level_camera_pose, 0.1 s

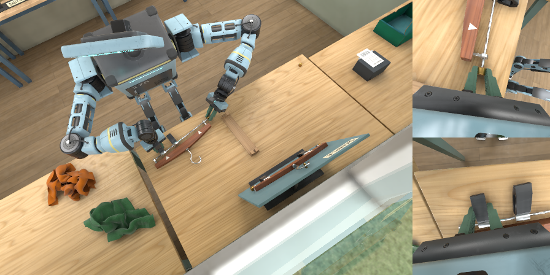R -371 1060 461, 0 100 0, 78 0 63, 26. L -111 1058 629, -49 77 -40, -63 0 77, 17. Base. Camera 1074, -11 90 43, 99 12 0
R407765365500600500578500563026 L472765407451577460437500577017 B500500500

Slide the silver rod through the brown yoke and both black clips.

R407765365500600500578500563001 L472765407450577460437500578010
